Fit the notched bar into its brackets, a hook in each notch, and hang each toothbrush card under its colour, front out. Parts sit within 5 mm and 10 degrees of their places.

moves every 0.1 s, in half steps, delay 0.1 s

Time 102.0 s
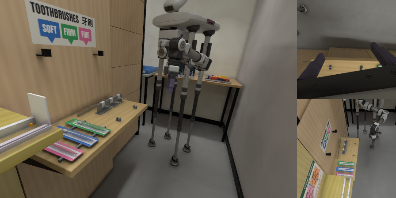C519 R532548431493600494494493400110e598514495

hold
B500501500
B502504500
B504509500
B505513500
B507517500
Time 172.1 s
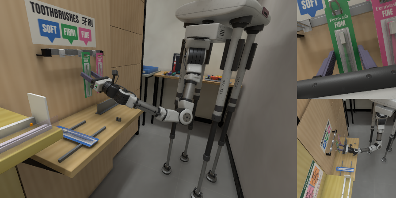C519 R421533435415462536539502592053e555585429

hold
hold
hold
R505502497
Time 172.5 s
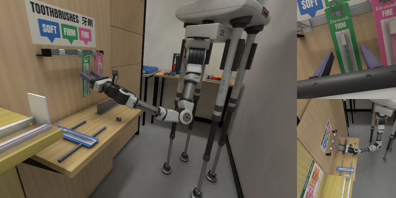C519 R421533435415462536539502592064e555585429

R514502493
R529502487
R546504481
R552508471497500495500e540510516
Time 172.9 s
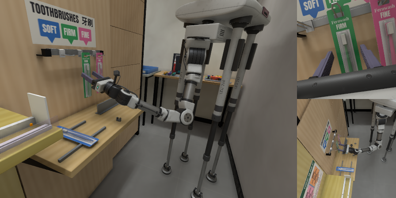C519 R426534433415462536539502592064e560587432

R547512465496500488500e538502496
R533514463493500481500
R513516464489502474500
R502518461487502471500
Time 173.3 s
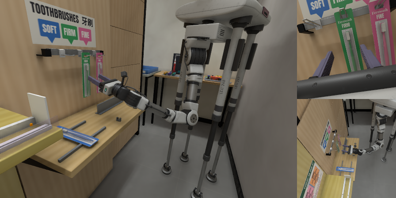C519 R434537424411476538539502592064e567586427

R499520458486500469500
R499520458487500466500
R499520458486500464500
R498522456486500464500e509438421
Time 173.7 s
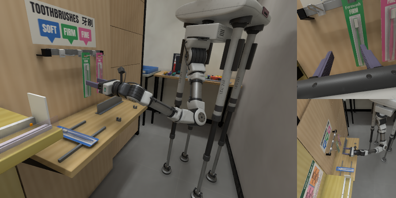C519 R434541416408499539539501592064e570576410

R498524456487500466500e504436428
R498526456485500467500e498438436
R499526458485500467500e492438441
R497528459487500466500
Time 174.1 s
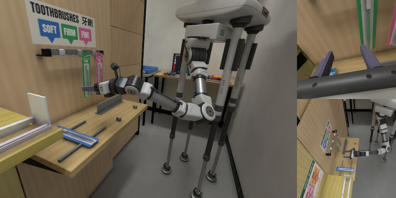C519 R434547405412529537539501592064e569562396

R496530457486498464500
R496530457484498465500
R497532459485500467500
R495534460487500466500
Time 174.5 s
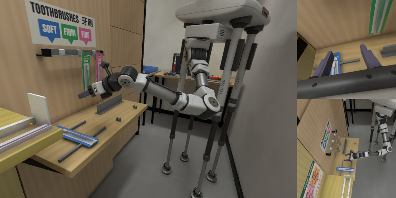C519 R433553396423555532539501592064e564549387

R495536460487500466500
R494536458485500467500
R494538458484500465500e457438482
R495538460486500464500e451440487
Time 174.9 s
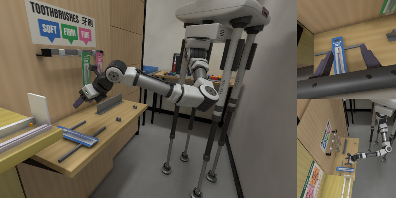C519 R432561386439575525539501592064e556536382

R495536460487500466500e445448494
R492538463487500471500e446458501
R489544470489500474500
R485552481492498480500
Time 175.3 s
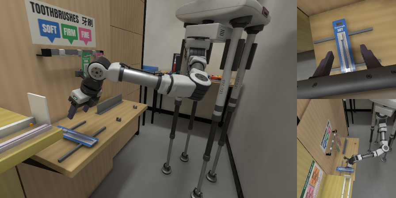C519 R430570378458589518540500592064e544527382

R482558491494498488500
R481554498496500493500
R486538503
R493518504
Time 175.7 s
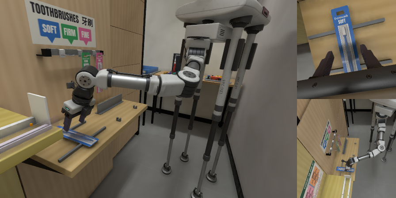C519 R427580377464592515539500592064e537529386

R496506502498500501500
hold
R500500500
hold
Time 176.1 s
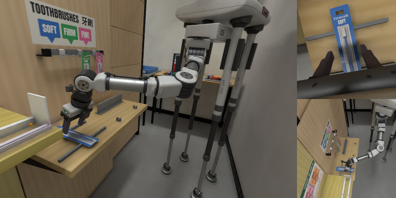C519 R426581378464592515539501592064e536529386

R500504500
R496508502
R491518505
R487528505
R485534506
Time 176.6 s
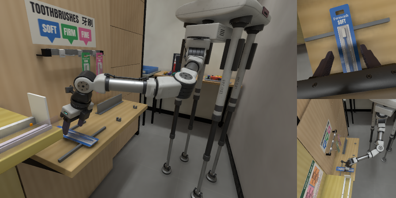C519 R425585378464592515539501592064e535531387

R486534507e484506508
R489528506
R491518505
R494510501
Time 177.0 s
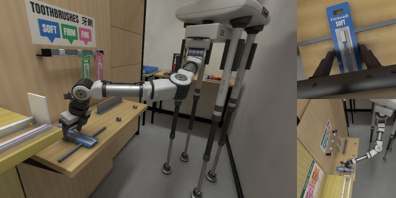C519 R422591380464592515539501592064e532532389

hold
R500502500
R500500500500500500487
hold
hold
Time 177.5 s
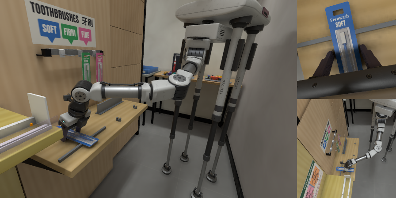C519 R422591380464592515539501592064e532533389

hold
hold
hold
hold
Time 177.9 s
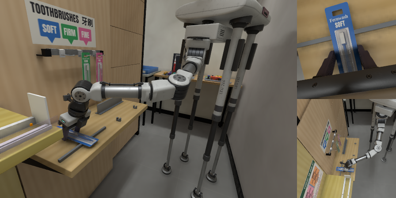C519 R422591380464592515539501592052e532533389

R504490500
R508478498
R512460496501500502500
R514450497503500505500
R514452502506500512500
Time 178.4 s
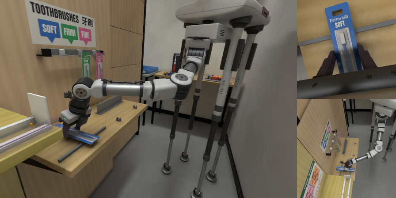C519 R424585379463592515539501592052e535531387

R513460507507500519500
R511464512511500526500e556522487
R512464514514500531500
R513462516515500533500
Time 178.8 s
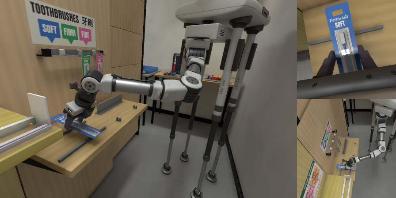C519 R426577381449583521539501592052e547536384

R511460517515500533500
R511458517515500533500
R514458518514500536500
R512460519514500536500
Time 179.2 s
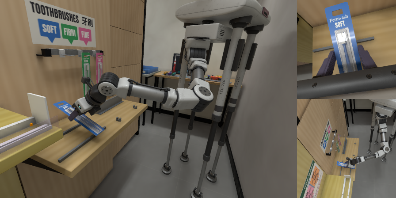C519 R429568385430565529539501592052e559547386

R507460519515500533500
R505460518515502533500e525544527
R503458519513502534500
R500458522513500534500
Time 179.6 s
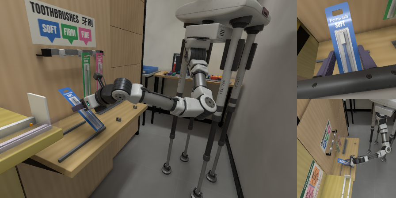C519 R431559389416542535539501592052e565557393

R499460523515500533500
R496462522514500531500
R493462522512500532500
R490462525513500534500
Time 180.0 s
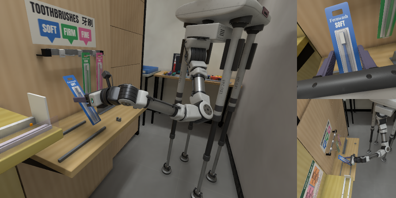C519 R430550394409517538539501592052e565568401

R489462526515500533500
R487462527514500531500
R486462525512500532500e476528537
R484464526512500532500
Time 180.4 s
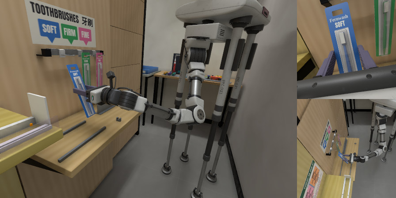C519 R427542400408491539539501592052e561575411

R484464526514500531500
R486468525512500528500
R490474519510500524500
R493482513506500517500
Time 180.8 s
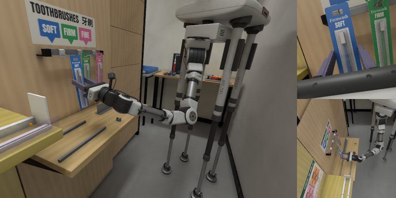C519 R424534405413468537539501592052e554580419

R496488509505500509500
R497494504503500505500
hold
hold
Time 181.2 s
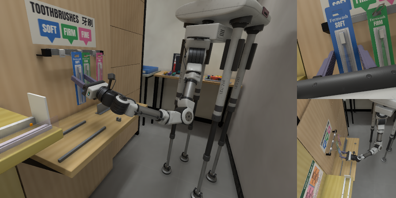C519 R423532407416460536539501592052e553580421

hold
R495500503
R488502506497500499500
R480504510
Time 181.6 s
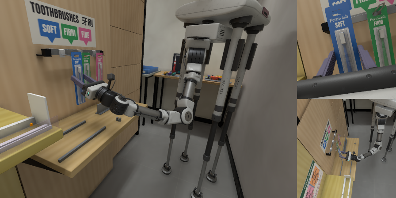C519 R422532407416461536539502592052e552580420

R476504510
R476504510
R478504509
R476502510
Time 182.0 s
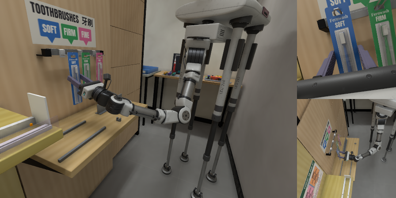C519 R417533410416461537539502592052e548579420

R473502509
R478502509
R483502506
R490500503
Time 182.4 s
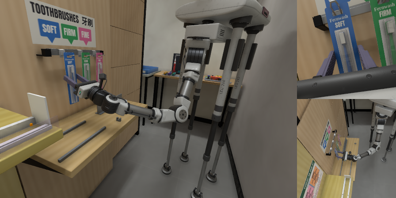C519 R412533412416461537539502592052e545578420

hold
hold
R500500500499500498511
hold
R500500500500500500500
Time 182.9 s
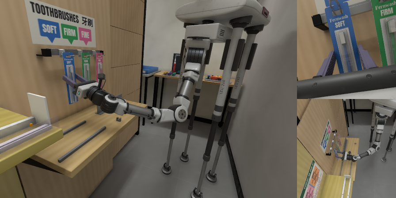C519 R412533412415462537539502592052e544577420

hold
hold
hold
Re503498494
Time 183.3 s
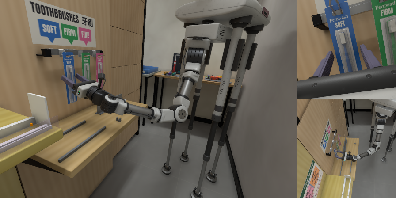C519 R412533412415461537539502592063e544577420

R508500498
R519502493
R534504487
R546504481499500498500
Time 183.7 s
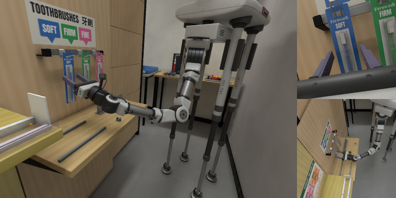C519 R414534411415461537539502592063e548578420

R558500477497500495500
R565496473495500491500e553506493
R567492472494500485500e558498481
R563488474492502480500
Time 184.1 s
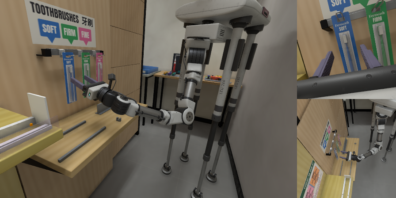C519 R427534405413467537538502592063e559580419

R560484476490502476500
R556484478489500474500
R550484479491500478500
R541488483493500481500
